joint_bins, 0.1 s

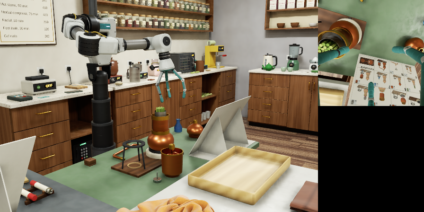R joints 72 30 -84 107 68 -85 1, 574 -18 1006, 14 9 -99, 24 96 12, 115, tips 0 -64 199, 55 31 199, -55 32 200. Torso joints 501. Base. Camera 1516 -1332 1292, -60 77 -20, 79 61 -1

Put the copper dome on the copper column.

126 120 123 123 122 133 128 172 128 128 128 128 128 128 128 128 128 128 128 128 128
